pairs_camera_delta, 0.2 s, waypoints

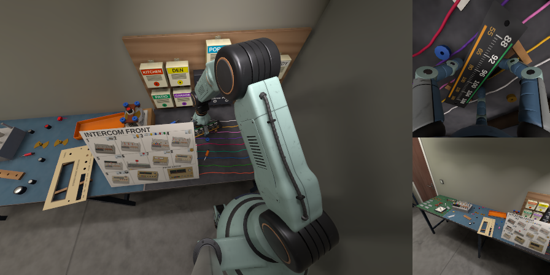R -24 -54 829, 0 50 86, -43 -78 46, 73, tips 0 -46 146, 37 22 147, -38 23 146. Base. Head -5 60. Camera 713, 0 -50 -87

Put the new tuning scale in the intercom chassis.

position x=+0 y=-3 z=-6 rotation rx=+0.0 ry=+0.5 rz=-0.3 grip=-15 thumb thumb_x=+0 thumb_y=+3 thumb_z=+0 index index_x=-2 index_y=-3 index_z=+0 middle middle_x=+0 middle_y=-1 middle_z=+1 | base forward=+0 left=+0 turn_left=+0.0 | head pan=-0.2 tilt=-0.2
